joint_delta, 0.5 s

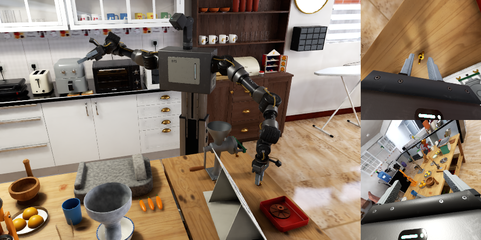R joints 72 112 -35 144 -58 -26 -17, 407 -540 614, 95 -24 -21, -31 -86 -41, 110. L joints 47 54 -62 60 -71 -16 -23, 480 545 32, 0 -1 -100, 94 -34 0, 34. Torso joints 868. Base. Camera 1742 551 926, -86 -31 -41, -33 94 -1

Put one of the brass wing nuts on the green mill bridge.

L490485492472528500481500 B500500500
